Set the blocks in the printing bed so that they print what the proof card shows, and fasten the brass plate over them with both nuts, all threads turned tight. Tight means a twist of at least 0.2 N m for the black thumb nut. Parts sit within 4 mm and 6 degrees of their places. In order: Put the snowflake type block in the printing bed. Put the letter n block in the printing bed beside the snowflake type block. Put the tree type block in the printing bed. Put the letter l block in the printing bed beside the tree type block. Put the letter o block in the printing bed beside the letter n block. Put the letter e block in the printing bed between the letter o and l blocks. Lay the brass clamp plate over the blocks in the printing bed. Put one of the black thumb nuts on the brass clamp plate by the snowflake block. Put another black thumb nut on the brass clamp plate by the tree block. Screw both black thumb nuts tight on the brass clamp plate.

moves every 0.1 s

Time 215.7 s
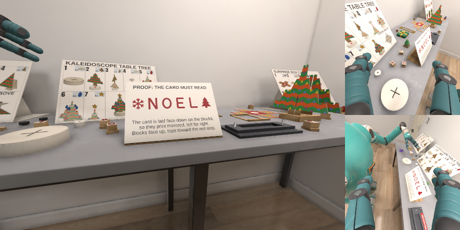C512 R553445290408539503490470595126t500425646i512574647m488574647e631491273 L426476314565544562569500428126t500575645i512426647m488426647e372507231

Lt500499500i500501500m500501500
L501501501500500501500t500491500i500509500m500509500
L502503503499501503500t500488500i500512500m500512500
L503507507498502507500t500489500i500511500m500511500
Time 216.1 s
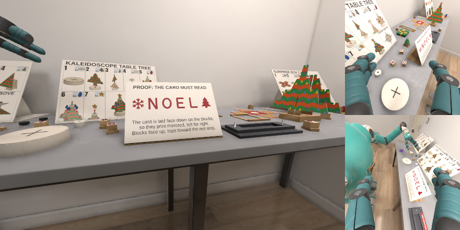C512 R553445290408539503490470595126t500425646i512574647m488574647e631491273 L426477315564547561568502427113t500566646i512436647m488436647e372506232

L505512511497503512500t500491500i500511500m500511500
L507515514496504515500t500493500i500511500m500511500
L507516516495505517500t500494500i500511500m500511500
L508517516495505517500t500494500i500511500m500511500
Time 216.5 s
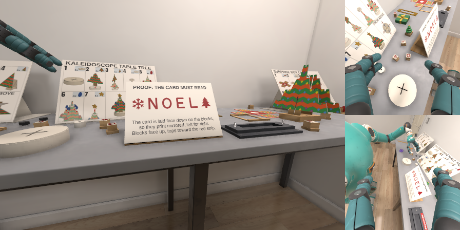C512 R553445290408539503490470595126t500425646i512574647m488574647e631491273 L429484321555565553562512422092t500557646i512448647m488448647e371497239

L508517516495505517500t500494500i500511500m500511500
L508517516495505518500t500493500i500511500m500511500
L508516515495505519500t500492500i500511500m500511500
L508516515495505519500t500491500i500512500m500512500
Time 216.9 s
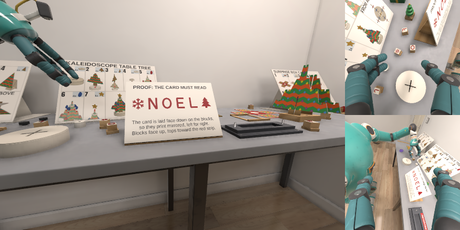C512 R553445290408540503490470595126t500425646i512574647m488574647e631491273 L432492328538581544551521417071t500549646i512461647m488461647e373489251

L509515515495505518500t500491500i500512500m500512500
L509516515494505518500t500491500i500510500m500510500
L508517515493506518500t500491500i500506500m500506500
L509517516493507516500t500489500i500504500m500504500
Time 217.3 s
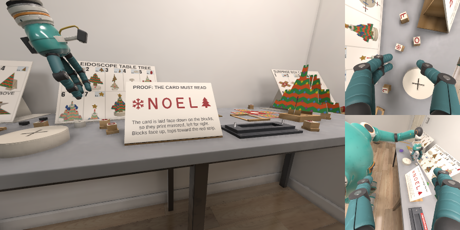C512 R553445290408540503490470595126t500425646i512574647m488574647e631491273 L435499334518593532538524410050t500538646i512471647m488471647e381484265

L509518517492508514500i500501500m500501500e520482526
L509519517490508513500t500494499i500506499m500506499e520478524
L508519518489508511500t500496500i500501500m500501500e524480525
L509519518488509508500t500494499i500504499m500504499e526484524
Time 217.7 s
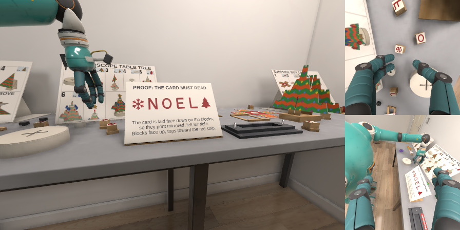C512 R553446290408540503490470595126t500425646i512574647m488574647e631491273 L439508342504599515522514404038t500530646i512475647m488475647e391476276

L508518517488509506500t500497500i500498500m500498500e527491521
L506514513490507504500e524495517
L505510510493506502500e518494512
L503507506496504501500e511495507
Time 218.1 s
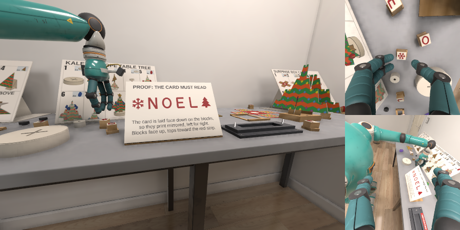C512 R553445290408539503490470595126t500425646i512574647m488574647e631491273 L441513346500600502512502401037t500528646i512474646m488474646e401472284

L502504503498502500500e505495503
L500502502
hold
hold
Lt500499500i500501500m500501500
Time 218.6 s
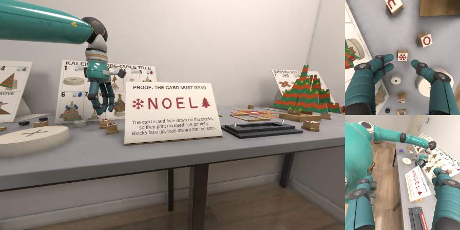C512 R553446290408539503490470595126t500425646i512574647m488574647e631491273 L441514347500600500511500401038t500528646i512473646m488473646e402471285

L500504500
L499509500
L499515499
L499518499501500500500
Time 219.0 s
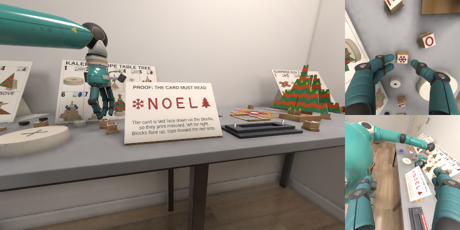C512 R553446290408539503490470595126t500425646i512574647m488574647e631491273 L441519347500600500511500401036t500527646i512474646m488474646e402473285

L500517500
L500513500t500496500i500504500m500504500
L500508500t500495500i500505500m500505500
L500504500t500495500
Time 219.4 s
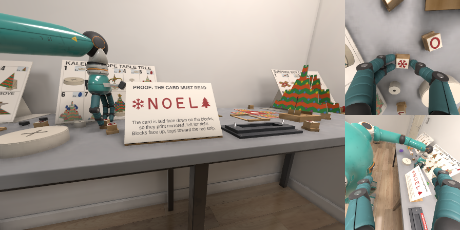C512 R553446290408539503490470595126t500425646i512574647m488574647e631491273 L441524347500600501511501401029t500523645i512477646m488477646e401476284

L500502500t500495500i500505500m500505500
Lt500498500i500501500m500501500
Lt500495498i500504499m500504499
Lt500491497i500506498m500506498
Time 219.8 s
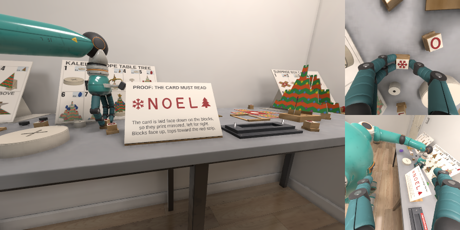C512 R553446290408539503490470595126t500425646i512574647m488574647e631491273 L441524347500600501511501401023t500520645i512480646m488480646e401476284

L500499500t500490496i500508497m500508497
L500494500i500508498
L501486500t500491497m500508498
L503473499503501500500
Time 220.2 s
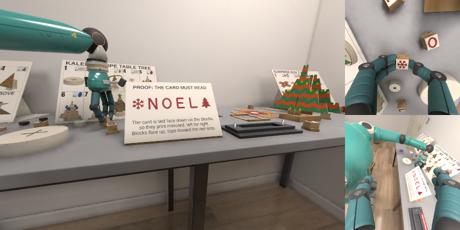C512 R553446290408539503490470595126t500425646i512574647m488574647e631491273 L441520347500600501511501401022t500519645i512480646m488480646e401475284

L507462497507502499500
L516455493515504499500
L526452489522507499500
L531449487520508499500
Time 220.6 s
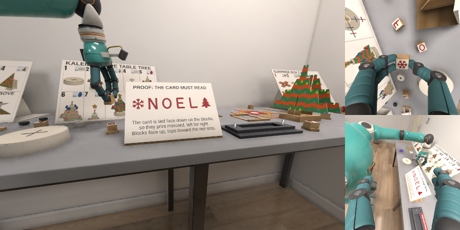C512 R553446290408539503490470595126t500425646i512574647m488574647e631491273 L449500344502596526503526404021t500519645i512481646m488481646e396468281

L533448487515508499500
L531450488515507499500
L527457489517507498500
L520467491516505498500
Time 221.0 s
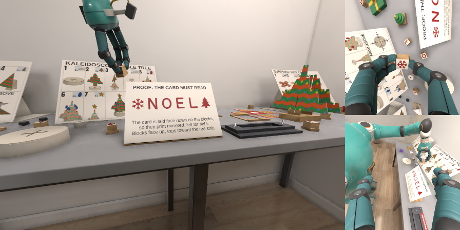C512 R553446290408539503490470595126t500425646i512574647m488574647e631491273 L462480340507587548494549413021t500519645i512481646m488481646e397459281

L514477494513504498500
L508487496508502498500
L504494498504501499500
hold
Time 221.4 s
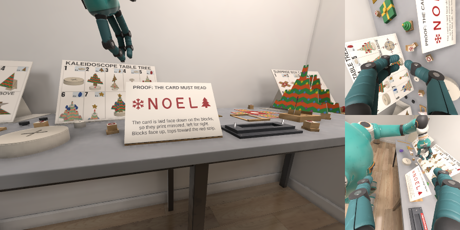C512 R553446290408539503490470595126t500425646i512574647m488574647e631491273 L465474338510581557492558419010t500513643i512486645m488486645e396458280

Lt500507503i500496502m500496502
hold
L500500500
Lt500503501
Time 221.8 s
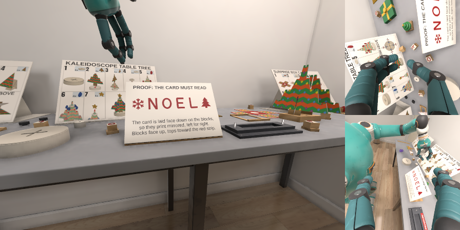C512 R553446290408539503490470595126t500425646i512574647m488574647e631491273 L465474338510581557492558419019t500519645i512482647m488483647e396458280

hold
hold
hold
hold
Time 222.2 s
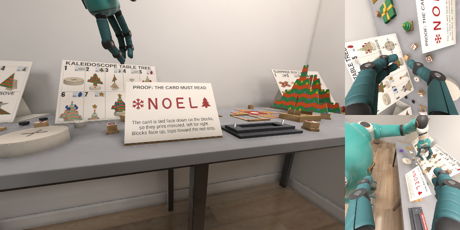C512 R553446290408539503490470595126t500425646i512574647m488574647e631491273 L465474338510581557492558419020t500519645i512482647m488482647e396457280

hold
L499503502499495497500t500506500i500494500m500494500
L499506504498489494500t500509500i500491500m500491500
L498511508497480488500
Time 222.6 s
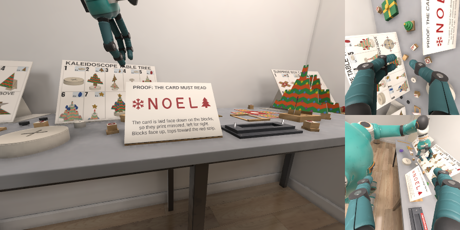C512 R553446290408539503490470595126t500425646i512574647m488574647e631491273 L465476340509582557506556418032t500525646i512476647m488477647e396458280

L497516511497471483500t500504500
L496520513496465480500
L495521514496462478500
L495521515496460477500
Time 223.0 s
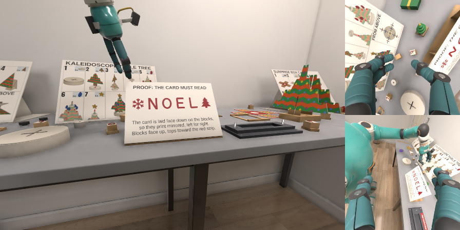C512 R553446290408539503490470595126t500425646i512574647m488574647e631491273 L463485345505583556562541433037t500527646i512473647m488473647e398465282

L496521515497459478500
L496522515498460478500
L495522514498460478500
L495521514498459480500
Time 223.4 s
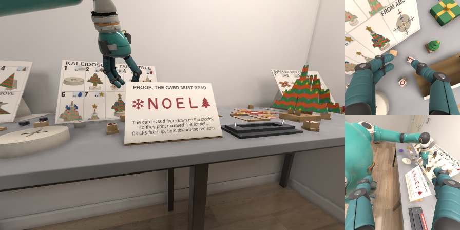C512 R553446290408539503490470595126t500425646i512574647m488574647e631491273 L461494352499584554598512483037t500527646i512473647m488473647e401473284

L496521515498459483500
L497520514498459487500
L497519513498460491500
L498518513498461496500e527489513
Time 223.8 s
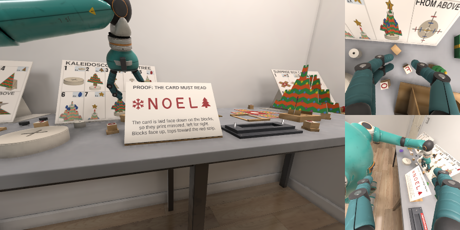C512 R553446290408539503490470595126t500425646i512574647m488574647e631491273 L459502357486587548593495536037t500527646i512473647m488473647e410478288

L498518513498462500500e530477514
L498515513500463504500e536479513
L498516512501464506500e544485513
L499514511502467508500e548491510
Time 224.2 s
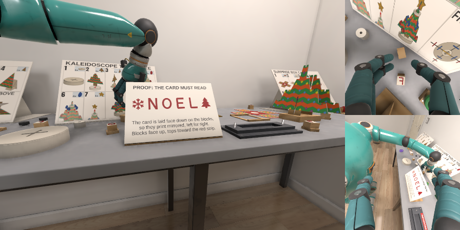C512 R553446290408539503490470595126t500425646i512574647m488574647e631491273 L457510363457585529554499584037t500527646i512473647m488473647e426470294

L499513510502471510500
L499510508503479509500
L499507505503486507500
L499504503502491504500
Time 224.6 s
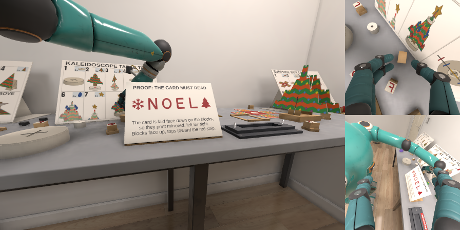C512 R553446290408540503490470595126t500425646i512574647m488574647e631491273 L456514366441579517529501596037t500527646i512473647m488473647e445470296

L500502502501496502500
L500501501501499501500
hold
hold
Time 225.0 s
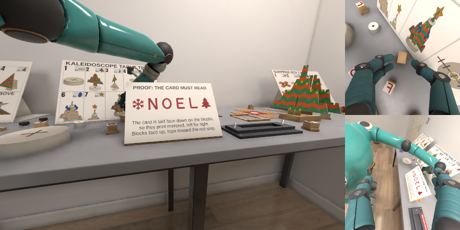C512 R553446290408539503490470595126t500425646i512574647m488574647e631491273 L456514366439578516526500597037t500527646i512473647m488473647e448470296

hold
hold
L498503500500502500500
L495507501500503500500
L492510502500505500500
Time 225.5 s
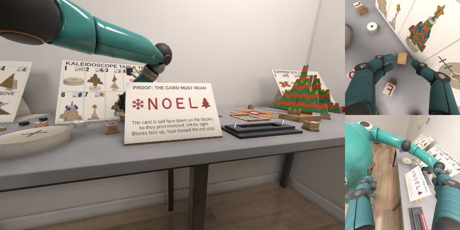C512 R553446290408539503490470595126t500425646i512574647m488574647e631491273 L455515366439578518528500596037t500527646i512473647m488473647e445471296

L490512502500507500500
L490515501500507500500
L492516501500506500500
L496515501
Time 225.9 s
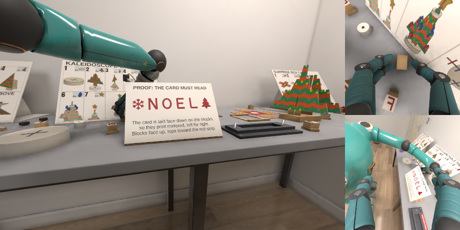C512 R553446290408539503490470595126t500425646i512574647m488574647e631491273 L451522367441577523537500593037t500527646i512473647m488473647e438475296

L499512501500502499500
L500508500
L499504500500500500500
L500502500
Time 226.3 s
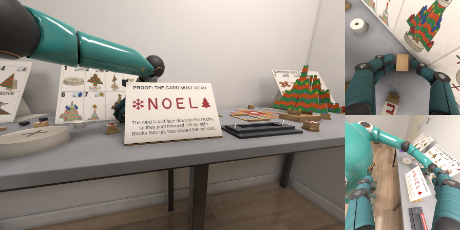C512 R553446290408539503490470595126t500425646i512574647m488574647e631491273 L451525367442578524539500592037t500527646i512473647m488473647e437476296

hold
hold
Lt500496500i500505500m500504500
Lt500492500i500508500m500508500
Lt500496499i500503499m500503499
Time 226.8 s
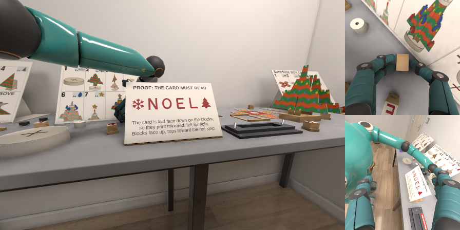C512 R553446290408539503490470595126t500425646i512574647m488574647e631491273 L451525367442578524538500592031t500524646i512476647m488476647e437477296

L500500500t500493498i500506499m500506499
Lt500491497i500507498m500507498
hold
hold
Li500505499m500505499
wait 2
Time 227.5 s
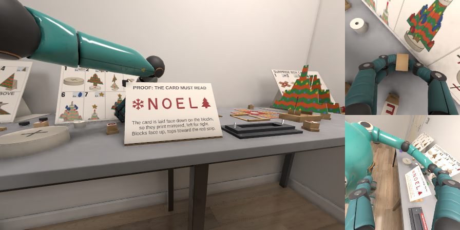C512 R553446290408539503490470595126t500425646i512574647m488574647e631491273 L451525367442578524538500592020t500518644i512481646m488481646e437477296

L500494500m500505499
L500487500500500499500
L499479499503501494500
L498475497506501488500
